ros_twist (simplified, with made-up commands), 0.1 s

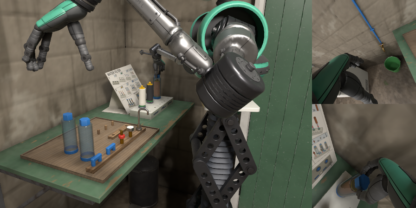R 298 -782 214, 0 0 -100, -19 -98 0, 39, tips 13 19 124, 24 73 126, 6 75 125, -9 40 61, -21 39 55. L 419 426 462, 0 0 -100, -100 0 0, 96, tips 15 12 123, 21 -106 124, 4 -106 125, -13 -107 122, -28 -104 102. Base. Camera 174 944 542, 7 -95 -30, -100 -8 1

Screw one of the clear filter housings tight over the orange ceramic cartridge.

right_twist: {linear: {x: 0.001, y: 0.000, z: -0.004}, angular: {x: 0.02, y: -0.06, z: 2.04}}
right_gripper: {position: 0.039}
right_thumb: {thumb_x: 0.015, thumb_y: 0.065, thumb_z: 0.010}
right_index: {index_x: -0.009, index_y: -0.098, index_z: 0.000}
right_middle: {middle_x: 0.000, middle_y: -0.063, middle_z: -0.002}
right_ring: {ring_x: -0.010, ring_y: 0.000, ring_z: 0.032}
right_little: {little_x: 0.000, little_y: 0.000, little_z: 0.032}
left_twist: {linear: {x: 0.000, y: 0.000, z: 0.000}, angular: {x: 0.00, y: 0.00, z: 0.00}}
left_gripper: {position: 0.096}
left_thumb: {thumb_x: 0.000, thumb_y: 0.000, thumb_z: 0.000}
left_index: {index_x: 0.000, index_y: 0.000, index_z: 0.000}
left_middle: {middle_x: 0.000, middle_y: 0.000, middle_z: 0.000}
left_ring: {ring_x: 0.000, ring_y: 0.000, ring_z: 0.000}
left_little: {little_x: 0.000, little_y: 0.000, little_z: 0.000}
cmd_vel: {linear: {x: 0.000, y: 0.000}, angular: {z: 0.00}}
